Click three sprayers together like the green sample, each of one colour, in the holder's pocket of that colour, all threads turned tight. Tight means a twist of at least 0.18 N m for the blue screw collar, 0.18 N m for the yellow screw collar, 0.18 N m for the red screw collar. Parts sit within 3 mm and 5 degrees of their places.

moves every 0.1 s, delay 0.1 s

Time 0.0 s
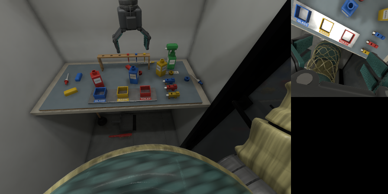C548 R483559374500600500598500522112e586470321

hold
R500497500
R500491499e500491500
R500483499e500482500
R499476499e500477499
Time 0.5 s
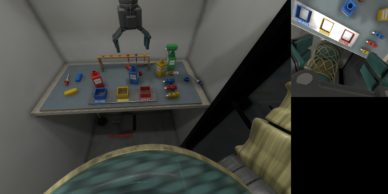C549 R483559374500600500598500522112e586472321

R499474500e500478499
R500475500e500478499
R500479500e500479500
R499480500e500480500
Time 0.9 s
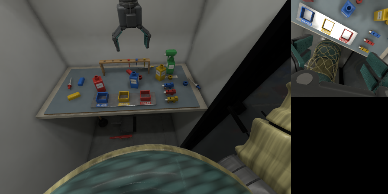C548 R483557374500600500598500522112e586471320

R499481500e500480501
R500487500e500481502
R500494500e500490502
hold
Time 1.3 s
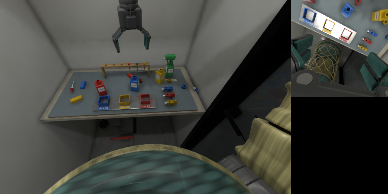C548 R483559375500600500598500522112e586471321

hold
hold
hold
B500500501
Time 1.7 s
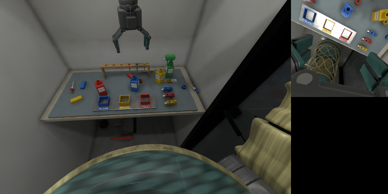C548 R483559375500600500598500522112e586471321

B499500510
B498500525
R498500499 B497500541
B495500554
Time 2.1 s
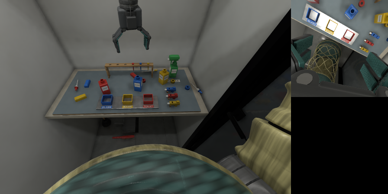C548 R483559375499600500598501522112e587471320

R497500500 B494500564
B494500568
R499500499 B494500568
B495500563
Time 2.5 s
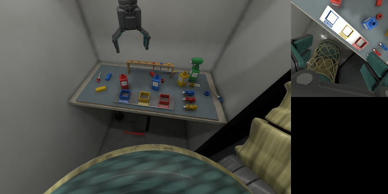C548 R483559374500600500598500522112e588470319

B495500555
B496500542
B498500526
R502499500 B499500510
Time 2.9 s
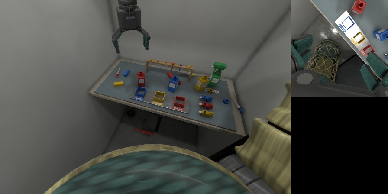C548 R483559374500600500598500522112e586470320

R503500501
hold
hold
hold
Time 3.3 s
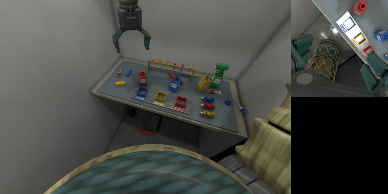C548 R483559375500600500598500522112e585470321

hold
R500501500
R499504501499500500500e495499500
R498508503497500499500e490497501
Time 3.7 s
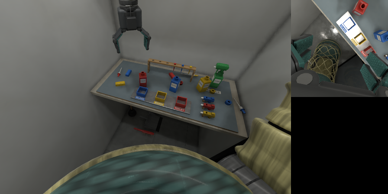C548 R483559375500600500598500522112e586470321

R497512505496500499500e485496501
R497516506496500499500e480495501
R497518508495501499500e477494501
R498520510495501499500e472494502
